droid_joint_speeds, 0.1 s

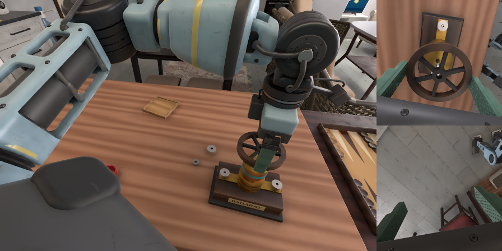R joints 137 35 55 132 63 98 7, 14 -527 1052, 0 0 -100, 0 100 0, 110. L joints 139 28 -98 101 -73 88 2, 485 95 998, 1 0 -100, -94 -35 -1, 99. Torso joints 379. Base. Head 40 42. Camera 189 53 1288, 57 47 -67, 64 -77 0

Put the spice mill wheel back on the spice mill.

[0.00, 0.00, 0.00, 0.00, 0.00, 0.00, 0.00, 0.00, -0.03, -0.03, -0.01, -0.02, -0.03, -0.03, 0.01, 0.19, 0.000, 0.000, 0.000, 0.00, 0.00, 0.00]
